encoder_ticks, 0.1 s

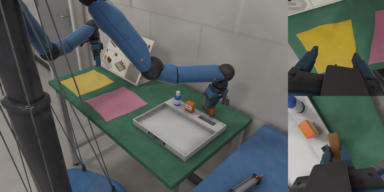R joints 61 28 62 17 -94 -105, 381 -626 90, 22 21 -95, 70 -72 0, 25. L joints -12 18 88 0 -106 -37, 534 114 142, 0 -1 -100, -75 -66 0, 94. Torso joints 780. Base. Camera -649 -714 766, 78 33 -53, 39 -92 -1
2742,2369,2748,2240,977,859,25,1907,2258,3048,2052,839,1632,94,780,0,0,2048

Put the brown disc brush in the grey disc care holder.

2760,2374,2741,2228,946,747,17,1933,2253,3040,2047,848,1509,94,780,0,0,2048
